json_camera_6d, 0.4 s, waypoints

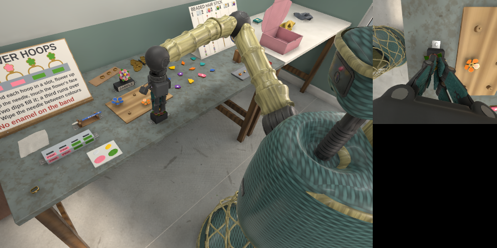R -119 -74 934, -7 68 73, -49 -66 57, 7. Base. Camera 706, 7 -69 -72
{"arm": {"position": [-0.119, -0.074, 0.934], "rotation": [-0.867, 0.320, -0.382, -0.494, -0.659, 0.568], "gripper": 0.007}, "base": [0.000, 0.000, 0.000]}

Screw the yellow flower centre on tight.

{"arm": {"position": [-0.119, -0.074, 0.933], "rotation": [-0.949, -0.273, 0.158, 0.307, -0.684, 0.662], "gripper": 0.005}, "base": [0.000, 0.000, 0.000]}
